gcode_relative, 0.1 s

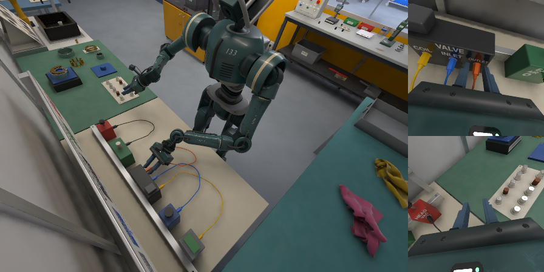R 446 -378 142, 63 -53 -56, -65 -76 -1, 31. L 592 86 58, 81 0 -59, -1 -100 0, 31. Base. Camera 727 505 855, -47 -40 -79, -74 67 10

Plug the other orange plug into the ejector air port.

T1 G91 G1 X-1.7 Y8.5 Z-1.9
T2 G91 G1 X-3.6 Y0.6 Z8.0 A-0.1 B0.0 C0.4 S30.5
